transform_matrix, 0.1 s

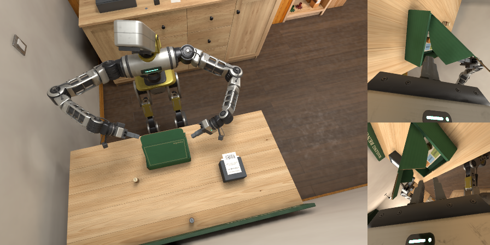R 445 -156 193, 15 71 -69, -56 -51 -65, 24. L 490 149 121, 11 -86 -50, -2 -50 86, 0. Base. Camera 873 43 1132, -43 6 -90, 23 97 -4
right matrix: 0.812 -0.564 0.150 0.445 -0.487 -0.513 0.707 -0.156 -0.322 -0.647 -0.692 0.193; gripper: 0.024
left matrix: 0.994 -0.019 0.107 0.490 0.083 -0.503 -0.861 0.149 0.070 0.864 -0.498 0.121; gripper: 0.000
base: 0.000 0.000 0.000

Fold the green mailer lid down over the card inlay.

right matrix: 0.748 -0.658 0.082 0.456 -0.410 -0.361 0.838 -0.164 -0.522 -0.660 -0.540 0.207
left matrix: 0.997 0.015 0.081 0.508 0.082 -0.340 -0.937 0.143 0.013 0.940 -0.340 0.116
